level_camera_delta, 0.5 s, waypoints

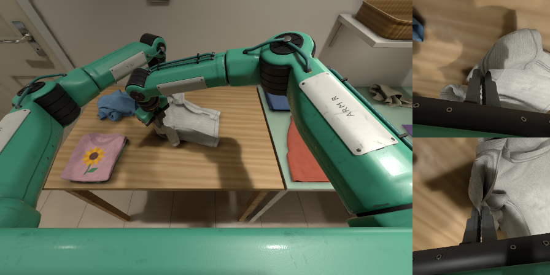R -184 499 443, 0 99 17, 62 -14 77, 4. L -192 493 609, -1 100 -8, 100 0 -2, 4. Base. Head 0 53. Camera 596, 0 80 60, 100 0 0

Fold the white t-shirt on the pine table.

R498487480491536505496 L498492506506499500501 B500500500 E499500
